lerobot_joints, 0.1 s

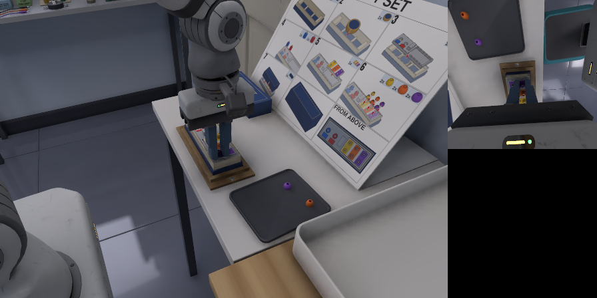R joints -12 7 132 0 41 106, 411 78 52, 0 0 -100, -100 6 0, 11. Torso joints 344. Camera 225 -323 417, 34 69 -64, 89 -46 -2
{"j1.pos": -12.4, "j2.pos": 6.9, "j3.pos": 131.6, "j4.pos": 0.2, "j5.pos": 41.4, "j6.pos": 105.6, "grip.pos": 10, "t1.pos": 344.3}

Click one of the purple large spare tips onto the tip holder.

{"j1.pos": -12.4, "j2.pos": 6.9, "j3.pos": 131.6, "j4.pos": 0.2, "j5.pos": 41.3, "j6.pos": 105.6, "grip.pos": 24, "t1.pos": 344.3}
